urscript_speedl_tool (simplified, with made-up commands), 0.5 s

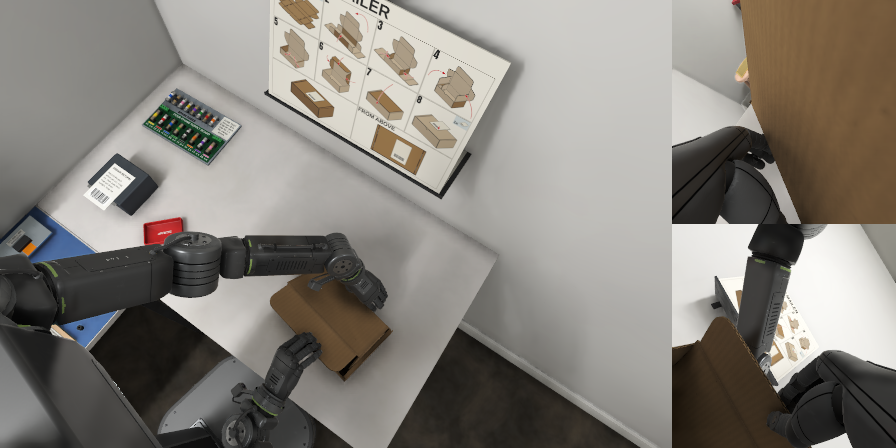R -54 902 109, 65 46 61, 8 -84 54, 0, tips 14 35 103, 17 47 106, 4 44 104, -11 40 103, -23 42 92. L 57 1057 241, -5 98 20, -74 -17 65, 81, tips 12 13 102, 17 -92 103, 3 -92 104, -11 -92 101, -24 -90 84. Base. Camera 1112, 0 93 37, 100 0 0

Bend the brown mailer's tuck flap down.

right: speedl(in_tool([0.014, -0.036, 0.013, -0.14, -0.04, -0.01]), a=5)
right: rq_move(255)
right: set_thumb([-0.004, 0.000, 0.001])
right: set_index([0.000, 0.000, 0.000])
right: set_middle([0.000, 0.000, 0.000])
right: set_ring([0.000, 0.000, 0.000])
right: set_little([0.000, 0.000, 0.000])
left: speedl(in_tool([-0.001, 0.000, -0.001, 0.00, 0.00, 0.00]), a=5)
left: rq_move(0)
left: set_thumb([0.000, 0.000, 0.000])
left: set_index([0.000, 0.000, 0.000])
left: set_middle([0.000, 0.000, 0.000])
left: set_ring([0.000, 0.000, 0.000])
left: set_little([0.000, 0.000, 0.000])
set_base([0.000, 0.000, 0.000])
